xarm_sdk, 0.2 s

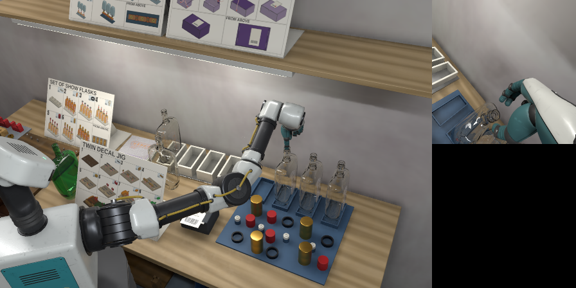R 390 -770 318, 0 0 -100, 93 -37 0, 42, tips 15 18 124, 24 75 125, 7 76 125, -10 40 66, -22 39 60. Base. Camera -726 -355 1328, 76 -11 -65, -20 -98 -8
arm.set_servo_cartesian([390.4, -770.1, 317.9, -179.7, -0.1, 68.1])
arm.set_gripper_position(372)
arm.move_thumb(15.0, 18.5, 124.3)
arm.move_index(23.5, 75.3, 125.2)
arm.move_middle(6.5, 75.7, 125.3)
arm.move_ring(-10.2, 40.2, 65.7)
arm.move_little(-21.7, 38.6, 59.5)
base.move(0.0, 0.0, 0.0)

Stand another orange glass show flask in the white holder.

arm.set_servo_cartesian([390.5, -770.5, 289.0, -179.8, -0.2, 68.0])
arm.set_gripper_position(373)
arm.move_thumb(15.2, 18.6, 124.3)
arm.move_index(23.5, 75.4, 125.2)
arm.move_middle(6.5, 75.8, 125.3)
arm.move_little(-21.4, 38.6, 59.7)
base.move(0.1, 0.1, 0.0)
